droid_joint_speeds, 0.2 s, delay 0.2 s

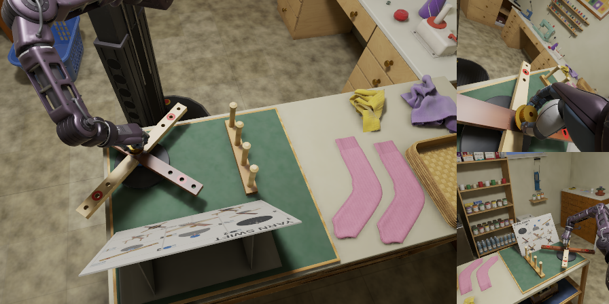R joints 52 119 -96 82 -21 65 64, 159 -550 968, 0 0 -100, 67 74 0, 23, tips 13 21 104, 20 57 106, 5 57 105, -9 36 47, -18 35 43. Torso joints 700. Base. Camera 471 -931 1678, -6 51 -86, 98 19 4

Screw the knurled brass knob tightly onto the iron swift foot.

[0.07, -0.12, -0.21, -0.06, 0.07, -0.10, -0.13, 0.90, 0.000, 0.000, 0.000, 0.000, 0.000, 0.000, 0.000, 0.000, 0.000, 0.000, 0.000, 0.000, 0.000, 0.000, 0.000, 0.000, 0.000, 0.000, 0.00]
